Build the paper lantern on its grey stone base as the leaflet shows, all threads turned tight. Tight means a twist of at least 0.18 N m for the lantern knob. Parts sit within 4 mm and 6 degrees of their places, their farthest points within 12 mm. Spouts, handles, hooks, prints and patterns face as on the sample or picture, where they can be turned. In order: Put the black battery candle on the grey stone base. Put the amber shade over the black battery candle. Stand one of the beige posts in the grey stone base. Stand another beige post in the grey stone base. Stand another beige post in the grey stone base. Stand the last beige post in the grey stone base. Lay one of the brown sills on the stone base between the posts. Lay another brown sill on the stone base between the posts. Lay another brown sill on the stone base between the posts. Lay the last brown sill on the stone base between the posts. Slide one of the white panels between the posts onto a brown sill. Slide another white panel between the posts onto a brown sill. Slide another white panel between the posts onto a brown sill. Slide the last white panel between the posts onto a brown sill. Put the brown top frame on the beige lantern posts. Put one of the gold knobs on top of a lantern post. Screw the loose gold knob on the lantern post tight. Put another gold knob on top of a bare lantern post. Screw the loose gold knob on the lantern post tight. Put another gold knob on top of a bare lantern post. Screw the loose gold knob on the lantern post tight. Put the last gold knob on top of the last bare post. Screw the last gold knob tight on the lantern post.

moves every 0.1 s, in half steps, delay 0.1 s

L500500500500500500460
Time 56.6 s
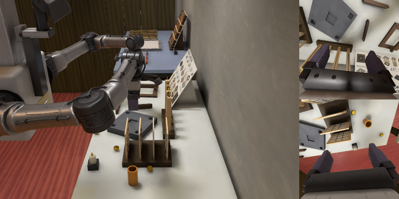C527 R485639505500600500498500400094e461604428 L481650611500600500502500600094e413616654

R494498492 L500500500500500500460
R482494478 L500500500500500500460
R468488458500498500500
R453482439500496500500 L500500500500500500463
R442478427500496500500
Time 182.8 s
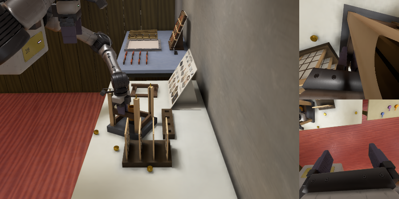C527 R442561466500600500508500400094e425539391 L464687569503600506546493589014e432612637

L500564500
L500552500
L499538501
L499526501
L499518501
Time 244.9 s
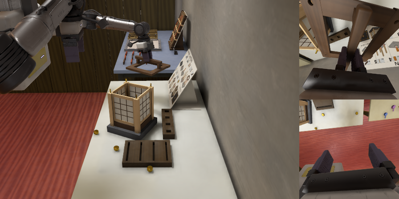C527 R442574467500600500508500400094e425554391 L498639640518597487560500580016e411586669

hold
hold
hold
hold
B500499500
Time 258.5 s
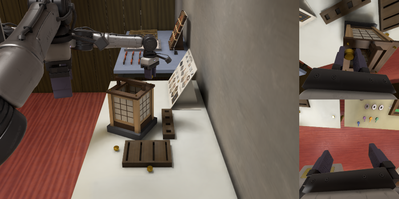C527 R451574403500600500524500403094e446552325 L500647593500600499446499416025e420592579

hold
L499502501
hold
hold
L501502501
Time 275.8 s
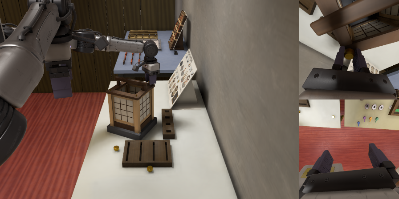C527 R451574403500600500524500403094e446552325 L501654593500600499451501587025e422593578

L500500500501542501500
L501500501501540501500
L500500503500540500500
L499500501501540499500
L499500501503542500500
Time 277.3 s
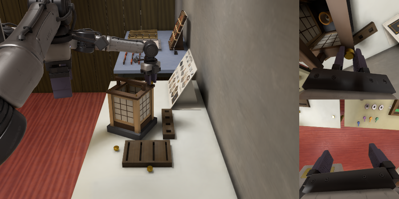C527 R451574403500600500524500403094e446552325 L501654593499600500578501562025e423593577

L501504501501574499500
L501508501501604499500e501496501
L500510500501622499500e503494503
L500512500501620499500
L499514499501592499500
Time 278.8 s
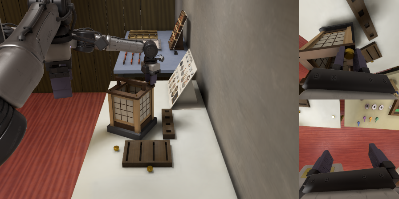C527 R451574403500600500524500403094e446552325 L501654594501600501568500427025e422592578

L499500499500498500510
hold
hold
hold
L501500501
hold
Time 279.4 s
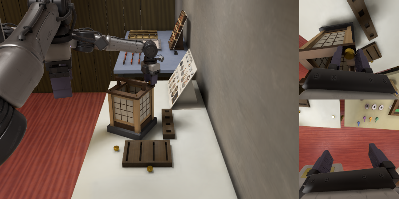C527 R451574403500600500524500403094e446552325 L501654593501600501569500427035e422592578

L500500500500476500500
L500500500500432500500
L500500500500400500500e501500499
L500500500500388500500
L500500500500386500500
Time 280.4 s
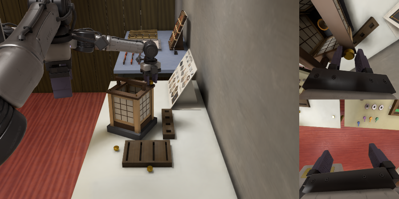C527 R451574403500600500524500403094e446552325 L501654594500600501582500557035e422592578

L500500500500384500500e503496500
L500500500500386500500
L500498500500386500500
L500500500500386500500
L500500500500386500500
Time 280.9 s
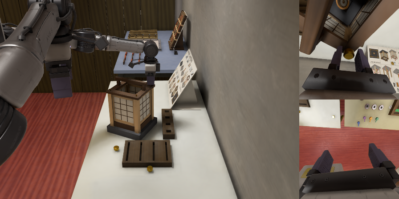C527 R451574403500600500524500403094e446552325 L501654594499600500494500600035e423593577

L500502500500386500500
L500500500500386500500
L500500500500386500500e499498501
L500500500500386500500
L500500500501386499500
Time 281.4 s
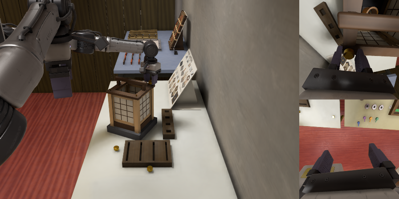C527 R451574403500600500524500403094e446552325 L501654593500600499412500547035e422594577

L500500500500384500500
L500500500500386500500e500500500
L500500500500410500500
L500500500500454500500
L500500500500486500500
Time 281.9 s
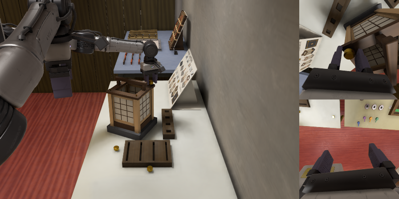C527 R451574403500600500524500403094e446552325 L501654593500600500411500455035e422594577

hold
hold
L500500500500500500479
hold
hold
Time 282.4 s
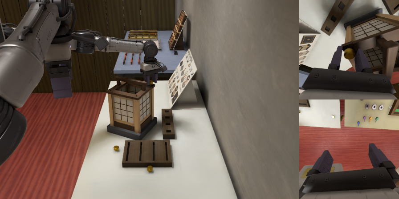C527 R451574403500600500524500403094e446552325 L501654594500600500414500449035e422594577

hold
hold
hold
L500506500
L500514500
L500518500500528500500
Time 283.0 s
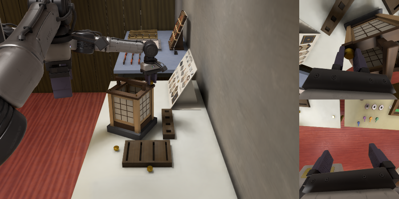C527 R451574403500600500524500403094e446552325 L501654594500600499414500449025e422594577

L499518499501574499500
L497518497501610499500
L496518499501624499500e499500501
L496518499501626499500
L496518499501628499500
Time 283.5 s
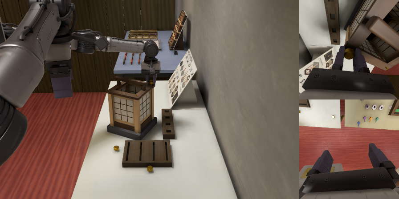C527 R451574403500600500524500403094e446552325 L502654594500600499403500523025e423594577

L496518499500628500500
L496518499500626500500
L496518499501626501500e503500497
L494518497501626501500e501498499
L496518499503626500500e501500499
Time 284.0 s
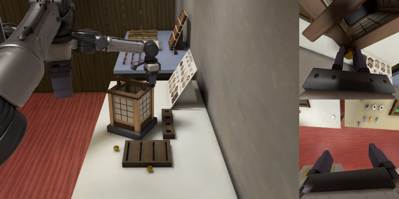C527 R451574403500600500524500403094e446552325 L502654594500600499478501598025e423593577

L494518500503626500500
L494518500503628500500
L494518500503626500500
L494518500504626498500
L494518500504626498500e497502503
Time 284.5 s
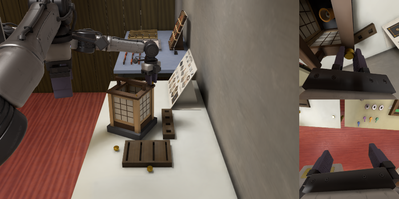C527 R451574403500600500524500403094e446552325 L502654593499600498578502563025e423593577

L496518502504628498500e500498503
L497518500503626500500
L497518500501626499500
L496518499501626499500
L496514499501600499500
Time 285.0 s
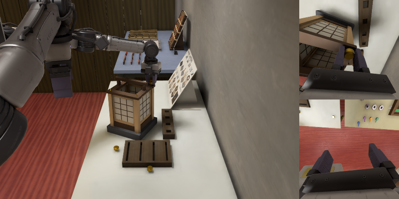C527 R451574403500600500524500403094e446552325 L502654594500600500591500458025e423592577

L496506499503554500500
L496502499
hold
hold
hold
L499500501501500501510
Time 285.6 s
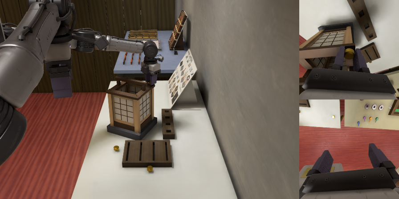C527 R451574403500600500524500403094e446552325 L501654593501600500571500430025e422592578

hold
hold
hold
L500500500
hold
L500500500500476500500
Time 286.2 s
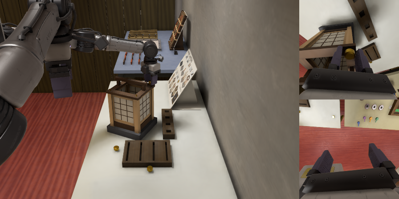C527 R451574403500600500524500403094e446552325 L501654594500600501571501430035e422592578

L500500500500432500500e506494500
L500500500500400500500
L500500500500388500500
L500502500500386500500
L501502499500384500500
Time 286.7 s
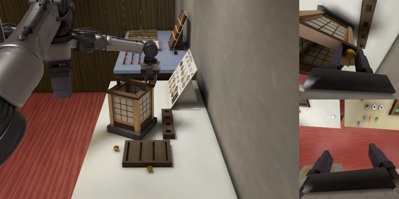C527 R451574403500600500524500403094e446552325 L501654594499600501600501493035e422592578

L501500499500386500500
L500500500500386500500e499498499
L499500501500386500500
L500500500500386500500
L499500499500386500500
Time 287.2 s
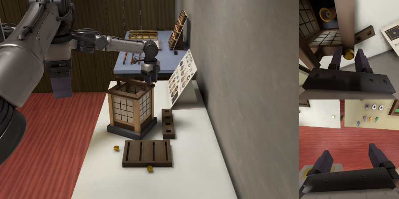C527 R451574403500600500524500403094e446552325 L501654594499600500558500581035e423592577

L499500499500386500500e499500501
L500500500500384500500
L501500501500384500500
L500502500500386500500
L500500500500386500500e499498501
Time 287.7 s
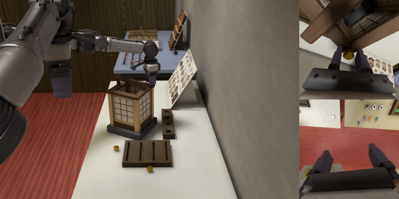C527 R451574403500600500524500403094e446552325 L501654594499600499461500592035e423593577

L500500500500386500500
L501498501500386500500
L500500500500386500500
L501500499500386500500
L500500500500386500500e500496503
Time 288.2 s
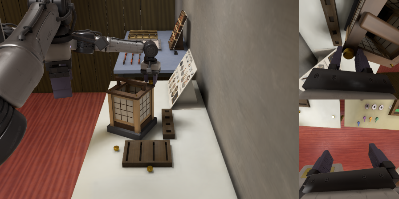C527 R451574403500600500524500403094e446552325 L501654594500600499401500515035e422594577

L500500500500386500500
L499500501501410501500
L499500499500452500500
hold
L500500500
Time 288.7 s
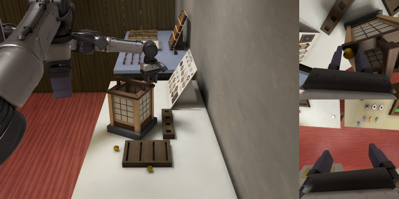C527 R451574403500600500524500403094e446552325 L501654593501600499416500446035e422594578

hold
L500502500500502500479
hold
L500500500
hold
hold
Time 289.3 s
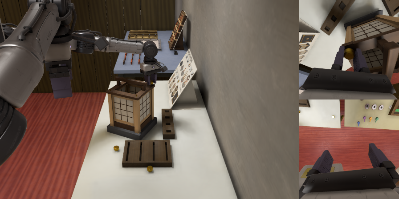C527 R451574403500600500524500403094e446552325 L501654593501600499415500447026e422594578

hold
L500504500
L500512500
L500516500500526500500
L499516499500572500500
L499516499501592499500
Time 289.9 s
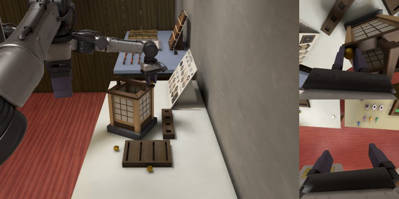C527 R451574403500600500524500403094e446552325 L501654594500600499412500452025e422594577

L497516497501576499500
L497516497501554499500
L497516497501544499500
L496516499501542499500
L497516500501542499500
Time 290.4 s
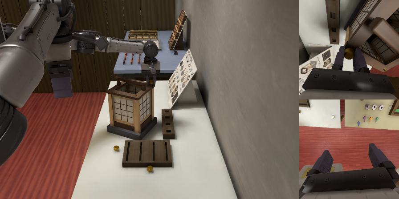C527 R451574403500600500524500403094e446552325 L501654594500600499401500510025e423595577

L497516500501560499500e500500500
L497516497501592499500e500500500
L497516497501616499500e500500500
L496516499501624499500e500504500
L496516499501626501500e503500497
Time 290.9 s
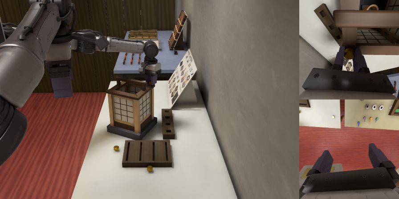C527 R451574403500600500524500403094e446552325 L502654594500600499428501569025e423594577

L496516499501626501500
L496516499503608500500
L494516500503578500500
L494516500503554500500
L496516502503544500500
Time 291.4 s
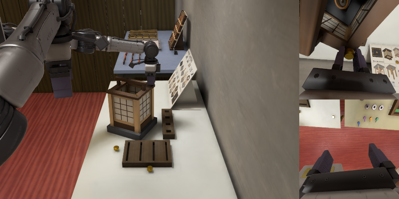C527 R451574403500600500524500403094e446552325 L502654593500600499515501599025e423593577

L496516502503542500500
L496516502503542500500
L496516502503560500500
L496516502503592500500
L496516502504616498500e500498503
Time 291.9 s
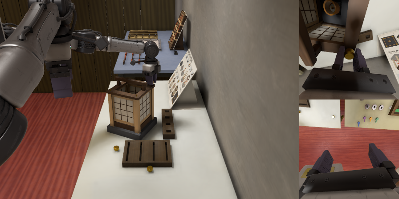C527 R451574403500600500524500403094e446552325 L502654593499600498554502584025e423593577

L496516502504624498500
L496516502504626498500
L496516502503626497500
L496516502501626499500
L497516500501626499500e499500501
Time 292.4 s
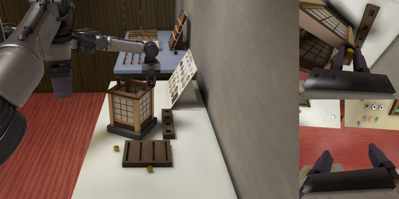C527 R451574403500600500524500403094e446552325 L501654593499600500600501493025e423593577

L497514500501600499500
L497512500501552499500
L497510500501516499500
L497506500
L497504500
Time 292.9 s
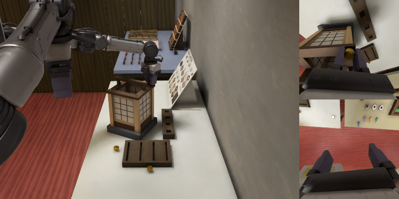C527 R451574403500600500524500403094e446552325 L501655594500600500574500432025e423592577

L499500501
hold
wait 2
L500500500501500501510
hold
hold
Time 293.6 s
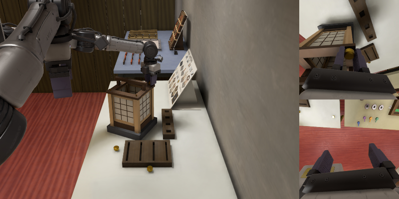C527 R451574403500600500524500403094e446552325 L501654593500600500574500432025e422592578

hold
hold
hold
L500500500500492500500
L500500500500452500500
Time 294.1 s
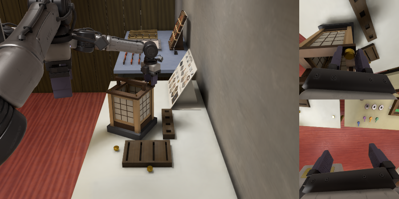C527 R451574403500600500524500403094e446552325 L501654593500600501574501433035e423592578

L500500500500408500500
L500500500500384500500
L500500500500380500500e499500499
L500502500500378500500
L500500500500378500500
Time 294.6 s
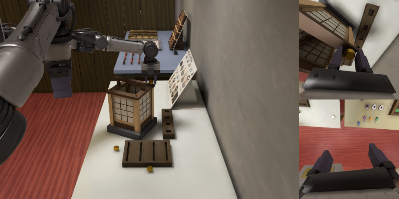C527 R451574403500600500524500403094e446552325 L501654594500600500599500511035e423593577

L500500500500378500500e500500500
L500500500500380500500
L500500500500378500500
L499500499500378500500
L499502499500378500500e501498501
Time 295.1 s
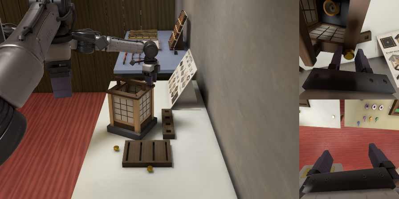C527 R451574403500600500524500403094e446552325 L501654594500600500536500593035e423593577

L500500500500380500500
L501498501500378500500
L500500500500378500500
L500502500500378500500
L500500500500380500500
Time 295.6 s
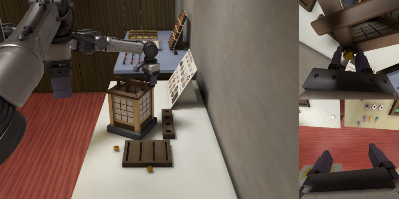C527 R451574403500600500524500403094e446552325 L501654593500600500435500576035e422594577

L500500500500380500500e499498501
L500500500500386500500
L500500500500426500500
L500500500500470500500
hold
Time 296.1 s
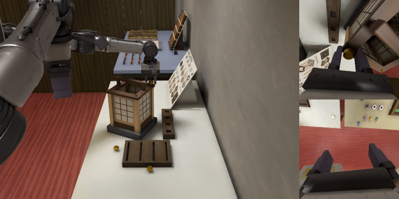C527 R451574403500600500524500403094e446552325 L501654593500600499400500500035e422594577

hold
L500500500500502500479
hold
L500500500500500500500
hold
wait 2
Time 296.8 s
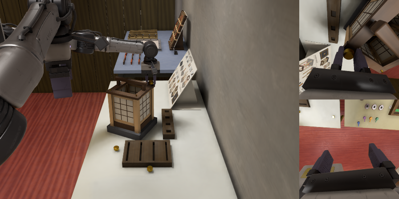C527 R451574403500600500524500403094e446552325 L501654594500600500400500499026e422594577

L500502500
L500508500
L500516500500508500500
L499518499500546500500
L497518497500586500500
L497518497501610499500
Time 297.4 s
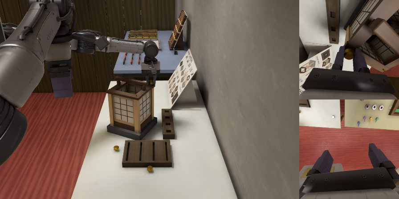C527 R451574403500600500524500403094e446552325 L501654594500600499401500511026e423594577

L497518497500614500500e500500497
L496518499500616500500e501498499
L496518499500616500500e501502499
L494518497500616500500e501504499
L494518497503616500500
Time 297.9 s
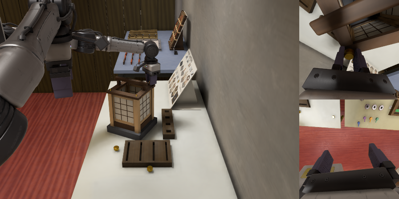C527 R451574403500600500524500403094e446552325 L502654594500600499455501589026e423593577

L496518499503616500500
L496518499503616500500
L494518500503616500500
L494518500503616500500
L496518502503616500500e501500499
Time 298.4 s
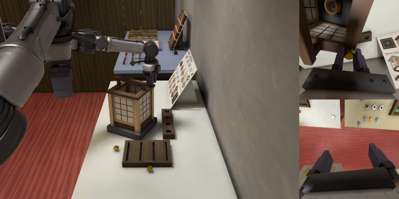C527 R451574403500600500524500403094e446552325 L502654593500600498552502585026e423593577

L497518500504616498500e501498501
L497518500504616498500
L497518500504614498500
L497518500501614499500
L497518500501616499500
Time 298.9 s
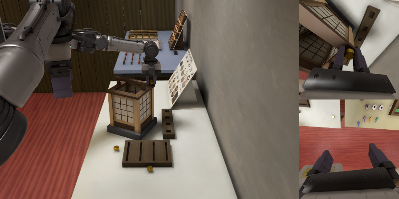C527 R451574403500600500524500403094e446552325 L501654594499600500600501501026e423593577

L497518497501616499500e499502501
L497516497501610499500e499500501
L496510499500572500500
L499502499500472500500
L499502499
